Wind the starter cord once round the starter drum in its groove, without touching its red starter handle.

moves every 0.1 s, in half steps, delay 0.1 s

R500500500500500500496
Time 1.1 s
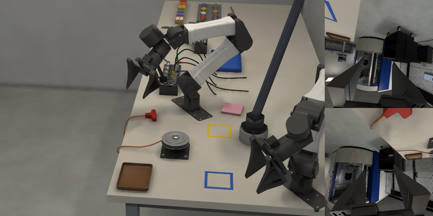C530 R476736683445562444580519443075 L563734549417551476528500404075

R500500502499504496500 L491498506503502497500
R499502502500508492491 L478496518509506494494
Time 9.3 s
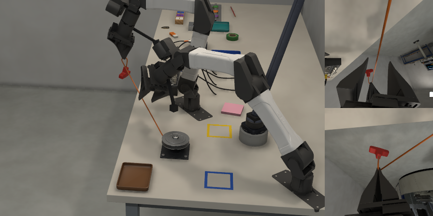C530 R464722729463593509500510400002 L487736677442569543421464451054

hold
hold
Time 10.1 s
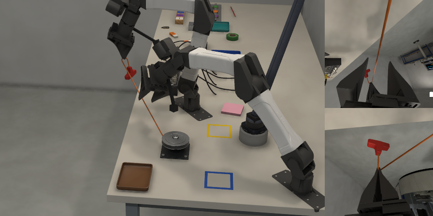C530 R464722729463593509500510400002 L487736677442569543421464451054

hold
hold
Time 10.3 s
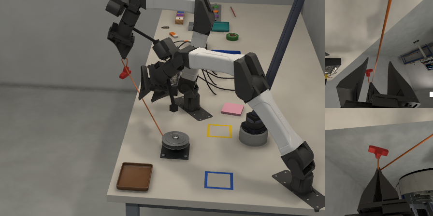C530 R464722729463593509500510400002 L487736677442569543421464451054

hold
hold
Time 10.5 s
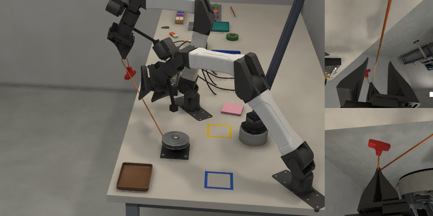C530 R464722729463593509500510400002 L487736677442569543421464451054

hold
hold
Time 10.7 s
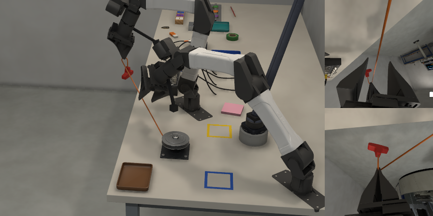C530 R464722729463593509500510400002 L487736677442569543421464451054

hold
hold
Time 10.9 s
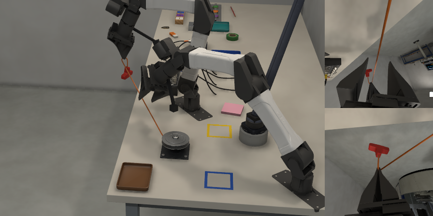C530 R464722729463593509500510400002 L487736677442569543421464451054

hold
hold
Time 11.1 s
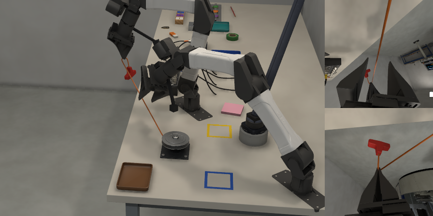C530 R464722729463593509500510400002 L487736677442569543421464451054

hold
hold
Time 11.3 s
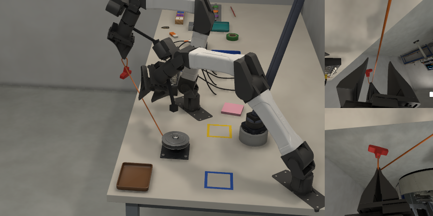C530 R464722729463593509500510400002 L487736677442569543421464451054

hold
L485518522
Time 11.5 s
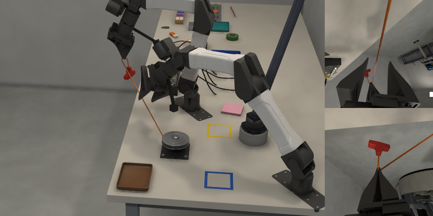C530 R464722729463593509500510400002 L487736677442569543421464451054

L477526533500502502483
L476532535
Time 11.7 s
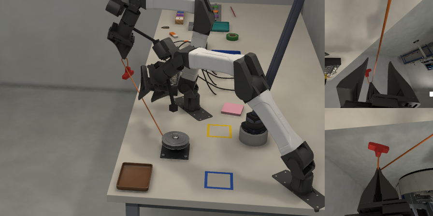C530 R464722729463593509500510400002 L486736678441568544421463451050

L483538529
L497536519
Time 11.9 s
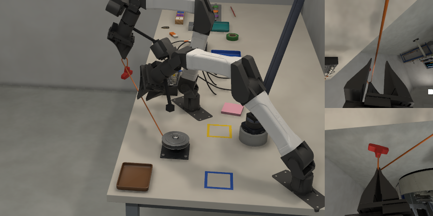C530 R464722729463593509500510400002 L483737680440567545422463450037

hold
hold
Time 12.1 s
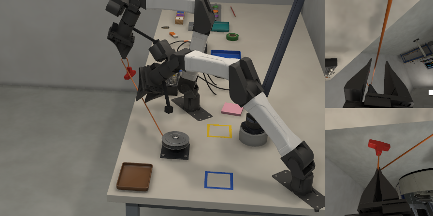C530 R464722729463593509500510400002 L483739681441567544421463451037

hold
hold
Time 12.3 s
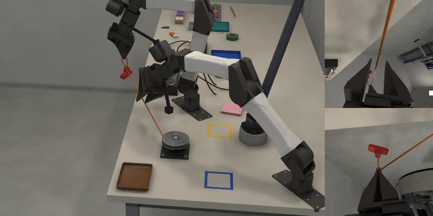C530 R464722729463593509500510400002 L483739681441567544421463451037

hold
hold
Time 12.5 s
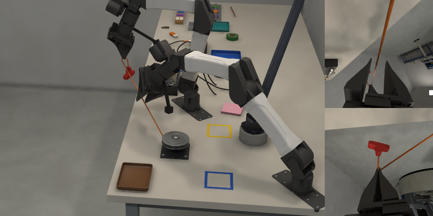C530 R464722729463593509500510400002 L483739681441567544421463451037

hold
hold
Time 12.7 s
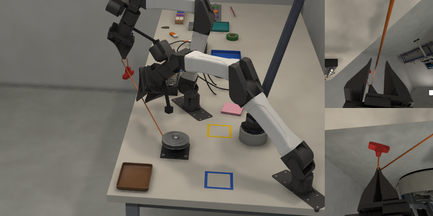C530 R464722729463593509500510400002 L483739681441567544421463451037

hold
hold
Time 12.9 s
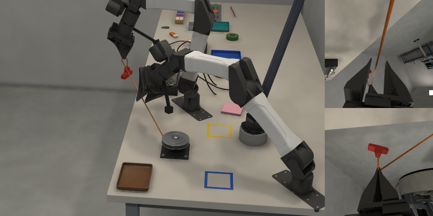C530 R464722729463593509500510400002 L483739681441567544421463451037

L504514507497502497463
hold
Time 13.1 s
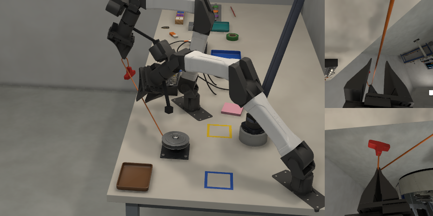C530 R464722729463593509500510400002 L483739681441567544421463451029

hold
hold
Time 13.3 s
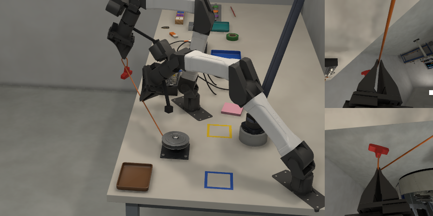C530 R464722729463593509500510400002 L483738681441567545421463451002

hold
hold
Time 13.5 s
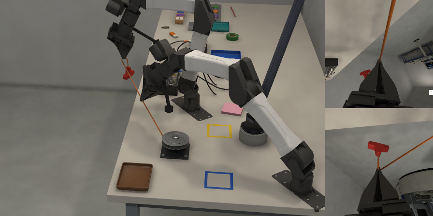C530 R464722729463593509500510400002 L483738681441567545421463451002

hold
hold
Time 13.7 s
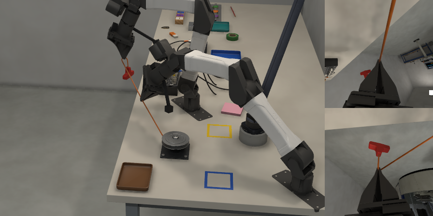C530 R464722729463593509500510400002 L483738681441567545421463451002

hold
hold
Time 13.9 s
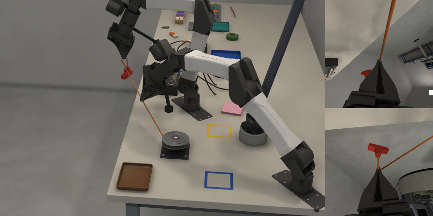C530 R464722729463593509500510400002 L483738681441567545421463451002

hold
hold
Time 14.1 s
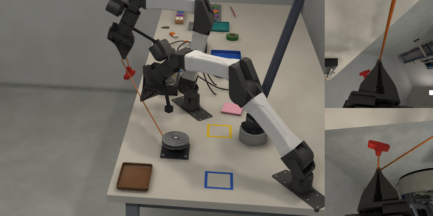C530 R464722729463593509500510400002 L483738681441567545421463451002

hold
R493488498503494505500 L518516506499500494500
